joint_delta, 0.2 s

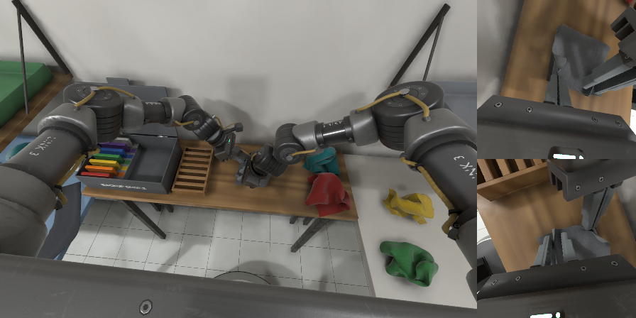R joints 82 7 -123 92 -29 -21 86, 514 35 26, 26 41 -87, 96 -18 20, 20. L joints 76 17 -111 69 -33 17 56, 587 45 26, 0 -57 -82, -100 0 0, 1. Torso joints 793. Base. Head 6 54. Camera 122 8 679, 58 6 -81, 10 -99 0

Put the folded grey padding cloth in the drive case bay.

R494496499489503502496500 L500500500500500500500499
